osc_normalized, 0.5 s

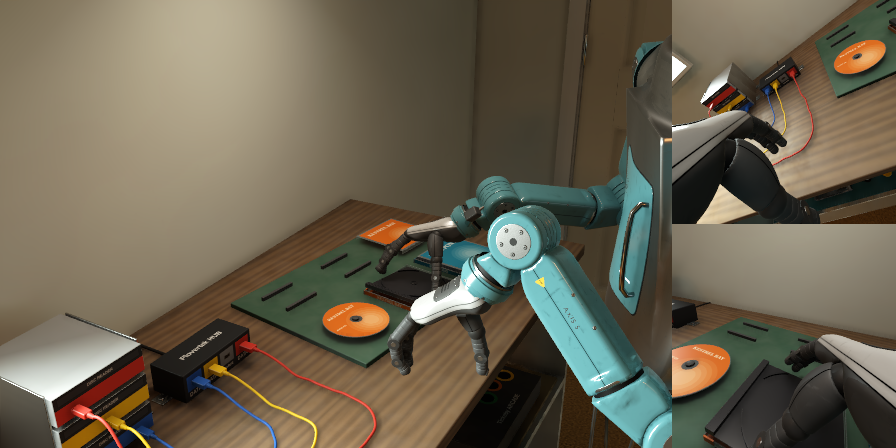R 479 -201 43, 31 47 -82, 89 -45 8, 96, tips 15 -15 122, 21 108 123, 4 108 124. L 384 203 129, -7 -3 -100, -100 6 7, 84, tips 15 3 124, 21 -96 126, 4 -96 125. Base. Camera 337 1021 678, 20 -90 -39, -98 -21 -3

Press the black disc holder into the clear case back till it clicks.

[-0.165, -0.298, 0.030, -0.235, 0.160, 0.053, -0.85, -0.001, 0.046, 0.005, -0.001, -0.035, 0.001, -0.006, -0.035, 0.000, 0.221, -0.648, -0.041, -0.162, -0.006, -0.257, -0.46, 0.001, -0.079, 0.002, -0.001, 0.032, 0.004, 0.000, 0.010, 0.000, 0.000, 0.000, 0.000]
